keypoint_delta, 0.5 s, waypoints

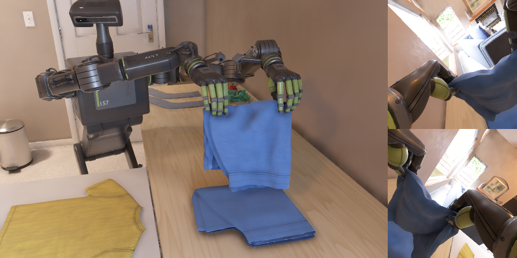R 73 334 861, 21 89 -41, 39 -46 -80, 2, tips 15 32 124, 22 50 126, 2 49 126, -13 48 122, -28 49 109. L 243 336 879, 9 89 -44, -18 45 87, 3, tips 15 -31 124, 22 -49 125, 4 -50 127, -13 -48 122, -28 -49 109. Base. Camera 1423, -1 41 91, 100 2 0

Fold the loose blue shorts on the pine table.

R500499499501499498497504505t505538482i497478489m503489494r500499499l500501500 L499499500502499497500503505t505462483i497521490m501514492r500501500l501500500 B500500500
